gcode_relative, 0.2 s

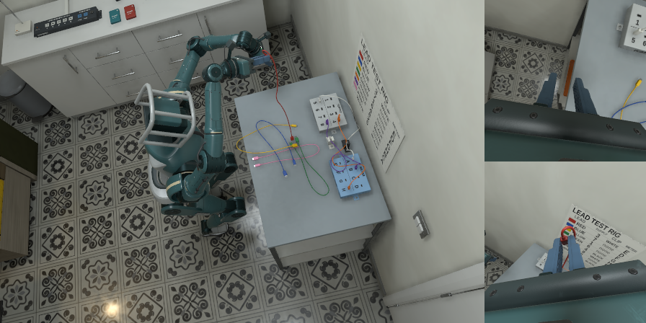R 482 56 581, 91 27 -32, 41 -74 53, 11. L 524 354 176, 44 0 -90, 0 -100 0, 29. Base. Camera 402 -819 1699, -6 41 -91, 97 -20 -16

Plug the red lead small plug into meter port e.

T1 G91 G1 X0.6 Y36.5 Z-0.4 A0.0 B0.0 C0.0 S0.0
